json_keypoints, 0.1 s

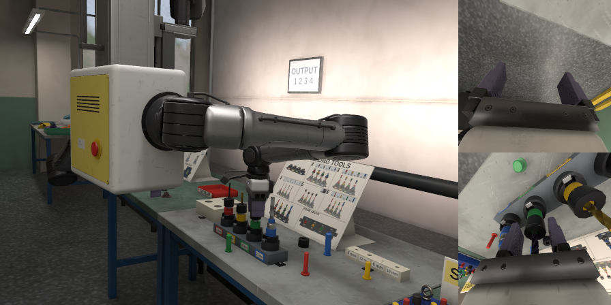R 406 -58 127, 0 0 -100, 51 86 0, 46. L 256 369 118, 0 0 -100, 0 -100 0, 94. Base. Camera -395 -918 458, 62 78 -13, 78 -62 4
{"right": {"points": [405.2, -58.1, 246.8, 388.6, -86.3, 126.7, 422.7, -29.5, 126.9]}, "left": {"points": [256.5, 368.6, 237.9, 256.5, 311.6, 117.9, 256.5, 425.6, 117.9]}, "base": [0.0, 0.0, 0.000]}

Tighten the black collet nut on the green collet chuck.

{"right": {"points": [405.7, -58.2, 247.0, 405.0, -91.0, 126.9, 406.9, -24.8, 127.1]}, "left": {"points": [256.6, 368.6, 238.0, 256.6, 311.6, 118.0, 256.6, 425.6, 118.0]}, "base": [0.0, 0.1, 0.000]}
